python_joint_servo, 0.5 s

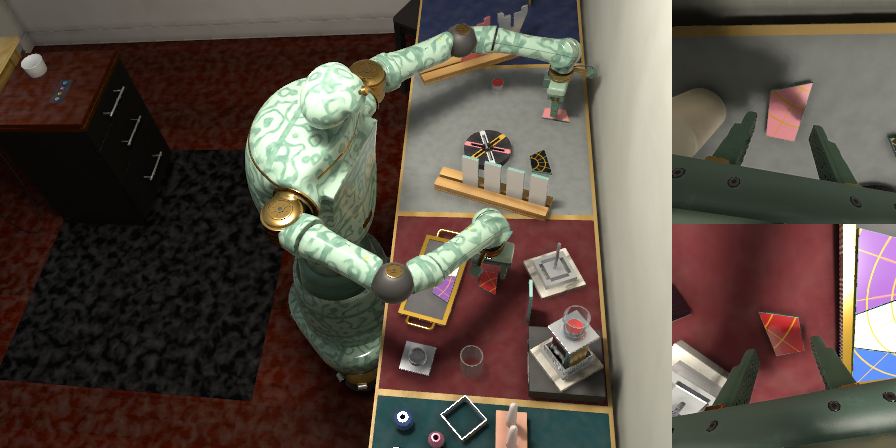R joints 99 16 -101 82 -118 94 -60, 534 -54 55, 1 0 -100, -99 -14 -1, 58. L joints 90 61 -89 52 120 -98 24, 534 575 47, -1 1 -100, 6 -100 -1, 59. Torso joints 272. Base. Camera 801 -943 1635, -37 46 -81, 89 43 -17
right.servo_j([1.730, 0.285, -1.759, 1.440, -2.062, 1.641, -1.044])
right.gripper.move(0.058)
left.servo_j([1.577, 1.060, -1.553, 0.905, 2.099, -1.708, 0.424])
left.gripper.move(0.059)
torso.move(0.272)
base.move(0.000, 0.000, 0.000)

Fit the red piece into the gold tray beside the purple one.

right.servo_j([1.663, 0.279, -1.779, 1.416, -2.092, 1.580, -1.014])
left.servo_j([1.578, 1.062, -1.553, 0.907, 2.099, -1.708, 0.425])
